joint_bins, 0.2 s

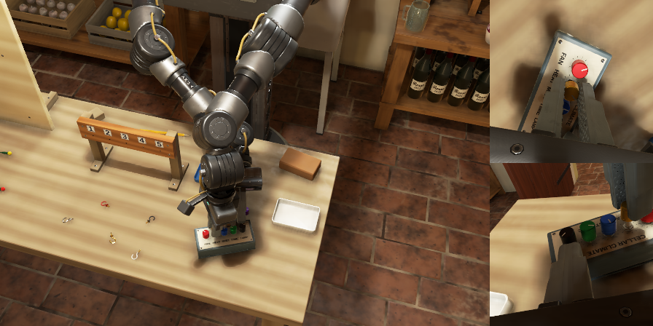R joints 69 -21 -118 48 -1 -50 -68, 674 221 49, 89 32 -33, 33 -94 0, 0. L joints 91 -4 -146 26 -48 50 -90, 732 173 71, 7 -9 -99, -79 -62 0, 15. Torso joints 734. Camera 1352 413 1106, -62 -17 -77, -27 96 1

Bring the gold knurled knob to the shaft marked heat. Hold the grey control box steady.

128 128 128 128 128 128 128 0 127 128 133 126 121 123 140 0 128
